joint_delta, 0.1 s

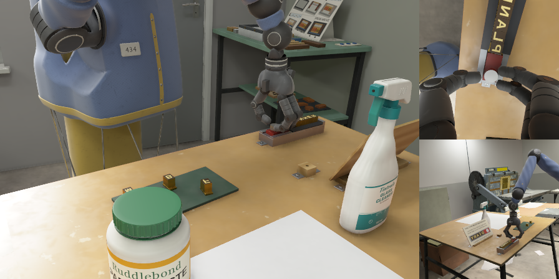R joints 134 2 -131 117 -33 23 -153, 608 126 47, 1 9 -100, 100 -9 1, 29, tips 0 -26 158, 15 25 160, -15 25 160. Torso joints 588. Base. Camera 1165 -745 456, -62 67 -41, 72 69 2

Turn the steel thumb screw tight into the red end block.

R502497495501505500454499t500500500i500500500m500499500 B500500500
